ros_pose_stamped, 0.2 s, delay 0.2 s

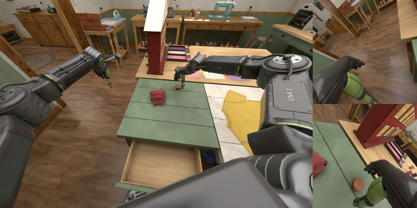R 618 -358 852, -1 0 -100, 100 5 -1, 84, tips 15 -3 124, 21 96 125, 4 96 125, -12 97 122, -28 96 107. L 708 97 908, -1 -1 -100, -98 -18 1, 96, tips 15 12 123, 21 -104 125, 4 -106 125, -13 -107 122, -28 -104 102. Base. Head -18 49. Camera 98 -26 1309, 63 -20 -75, -30 -95 0
right_pose: {position: {x: 0.6179, y: -0.3583, z: 0.8524}, orientation: {x: -0.690, y: -0.724, z: 0.005, w: 0.004}}
right_gripper: {position: 0.0840}
right_thumb: {thumb_x: 0.0152, thumb_y: -0.0027, thumb_z: 0.1241}
right_index: {index_x: 0.0209, index_y: 0.0962, index_z: 0.1252}
right_middle: {middle_x: 0.0041, middle_y: 0.0965, middle_z: 0.1254}
right_ring: {ring_x: -0.0123, ring_y: 0.0966, ring_z: 0.1219}
right_little: {little_x: -0.0276, little_y: 0.0959, little_z: 0.1066}
left_pose: {position: {x: 0.7078, y: 0.0966, z: 0.9078}, orientation: {x: 0.769, y: -0.639, z: -0.003, w: 0.007}}
left_gripper: {position: 0.0960}
left_thumb: {thumb_x: 0.0150, thumb_y: 0.0123, thumb_z: 0.1230}
left_index: {index_x: 0.0210, index_y: -0.1043, index_z: 0.1247}
left_middle: {middle_x: 0.0039, middle_y: -0.1059, middle_z: 0.1252}
left_ring: {ring_x: -0.0128, ring_y: -0.1069, ring_z: 0.1218}
left_little: {little_x: -0.0279, little_y: -0.1045, little_z: 0.1021}
base: {forward: 0.0000, left: 0.0000, turn_left: 0.000}
head: {pan: -0.307, tilt: 0.850}

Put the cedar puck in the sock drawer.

right_pose: {position: {x: 0.6181, y: -0.3576, z: 0.8509}, orientation: {x: -0.690, y: -0.724, z: 0.005, w: 0.005}}
right_gripper: {position: 0.0753}
right_thumb: {thumb_x: 0.0152, thumb_y: 0.0043, thumb_z: 0.1241}
right_index: {index_x: 0.0209, index_y: 0.0892, index_z: 0.1252}
right_middle: {middle_x: 0.0041, middle_y: 0.0905, middle_z: 0.1255}
right_ring: {ring_x: -0.0122, ring_y: 0.0916, ring_z: 0.1220}
right_little: {little_x: -0.0276, little_y: 0.0899, little_z: 0.1086}
left_pose: {position: {x: 0.7080, y: 0.0968, z: 0.9077}, orientation: {x: 0.769, y: -0.640, z: -0.002, w: 0.007}}
left_thumb: {thumb_x: 0.0151, thumb_y: 0.0121, thumb_z: 0.1235}
left_index: {index_x: 0.0210, index_y: -0.1057, index_z: 0.1242}
left_middle: {middle_x: 0.0039, middle_y: -0.1061, middle_z: 0.1252}
left_ring: {ring_x: -0.0127, ring_y: -0.1070, ring_z: 0.1215}
left_little: {little_x: -0.0278, little_y: -0.1048, little_z: 0.1022}
base: {forward: -0.0001, left: 0.0001, turn_left: 0.000}
